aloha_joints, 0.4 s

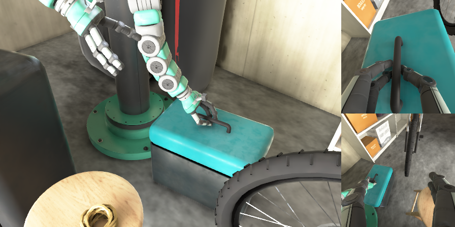R joints 52 13 26 35 34 5 -55, 484 -401 788, 66 40 -64, 49 -87 -4, 126, tips 0 -75 146, 12 74 147, -12 74 147. L joints -73 35 14 18 78 -12 64, 518 -49 361, 59 34 -74, 20 -94 -27, 3, tips 0 8 145, 12 -18 147, -12 -6 147. Camera 988 -799 1114, -52 57 -63, 74 67 0
[-1.275, 0.615, 0.237, 0.320, 1.363, -0.203, 1.126, 0.02, 0.000, 0.008, 0.145, 0.012, -0.018, 0.147, -0.012, -0.006, 0.147, 0.904, 0.228, 0.449, 0.611, 0.596, 0.080, -0.960, 1.00, 0.000, -0.075, 0.146, 0.012, 0.074, 0.147, -0.012, 0.074, 0.147]

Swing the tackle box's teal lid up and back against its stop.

[-1.295, 0.602, 0.267, 0.334, 1.268, -0.204, 1.192, 0.00, 0.000, -0.004, 0.139, 0.012, -0.007, 0.143, -0.012, 0.005, 0.142, 0.904, 0.228, 0.449, 0.611, 0.596, 0.080, -0.960, 1.00, 0.000, -0.075, 0.146, 0.012, 0.074, 0.147, -0.012, 0.074, 0.147]
